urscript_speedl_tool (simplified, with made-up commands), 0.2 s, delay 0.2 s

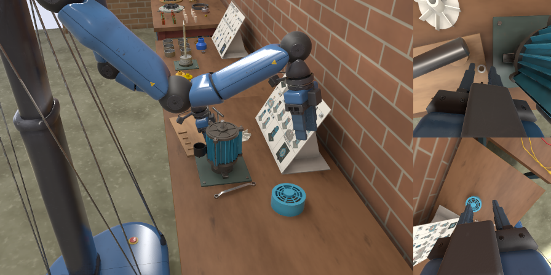R 252 540 848, 20 97 -17, -64 0 -77, 46. L -2 855 1280, 27 96 -2, -7 0 -100, 33. Base. Camera 906, -1 55 84, 100 2 0

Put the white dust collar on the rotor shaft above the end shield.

right: speedl(in_tool([0.000, 0.000, 0.000, 0.00, 0.00, 0.00]), a=5)
right: rq_move(129)
left: speedl(in_tool([-0.022, 0.004, 0.063, 0.01, -0.04, 0.00]), a=5)
left: rq_move(164)
set_base([0.000, 0.000, 0.00])
